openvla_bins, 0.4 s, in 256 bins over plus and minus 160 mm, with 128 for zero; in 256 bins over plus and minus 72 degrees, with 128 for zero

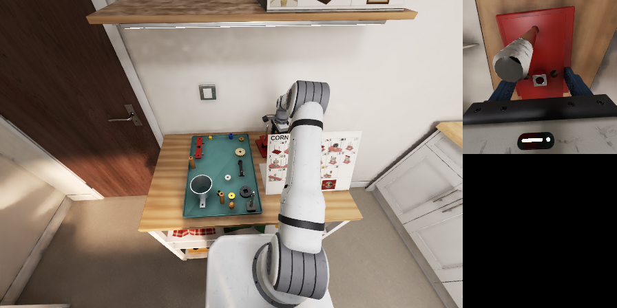R 257 -95 993, 0 64 76, -23 -74 63, 80. Base. Head -2 50. Camera 1638, 0 -65 -76

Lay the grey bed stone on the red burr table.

128 128 128 128 128 128 213 128 128 128 128 128
